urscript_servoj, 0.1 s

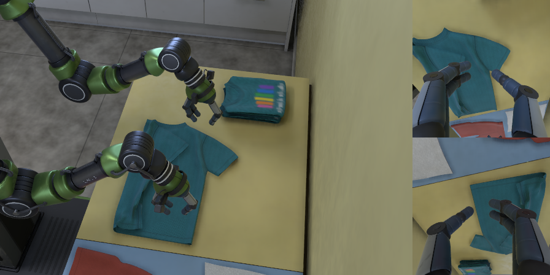R joints -13 15 108 -12 -81 -164, 596 -130 905, 6 0 -100, -99 10 -6, 27, tips 0 -22 145, 12 22 146, -12 22 146. L joints -2 16 107 11 -81 165, 614 188 915, 7 0 -100, 95 -32 7, 36, tips 0 27 145, 12 -26 146, -12 -26 147. Torso joints 584. Base. Camera 779 -758 1994, -10 63 -77, 99 17 0
servoj([-0.2217, 0.2547, 1.8836, -0.2169, -1.4053, -2.8638]) # right
rq_move(201) # right
set_thumb([0.000, -0.022, 0.145]) # right
set_index([0.012, 0.022, 0.146]) # right
set_middle([-0.012, 0.022, 0.146]) # right
servoj([-0.0267, 0.2875, 1.8678, 0.1870, -1.4091, 2.8761]) # left
rq_move(181) # left
set_thumb([0.000, 0.027, 0.145]) # left
set_index([0.012, -0.026, 0.146]) # left
set_middle([-0.012, -0.026, 0.147]) # left
set_torso([0.584])
set_base([0.000, 0.000, 0.0000])

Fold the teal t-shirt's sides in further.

servoj([-0.2130, 0.2752, 1.7804, -0.2077, -1.3395, -2.8650]) # right
rq_move(193) # right
set_thumb([0.000, -0.024, 0.146]) # right
set_index([0.012, 0.024, 0.146]) # right
set_middle([-0.012, 0.024, 0.146]) # right
servoj([-0.0421, 0.3507, 1.7148, 0.2004, -1.3399, 2.8549]) # left
set_thumb([0.000, 0.028, 0.145]) # left
set_index([0.012, -0.027, 0.146]) # left
set_base([0.000, 0.000, -0.0002])
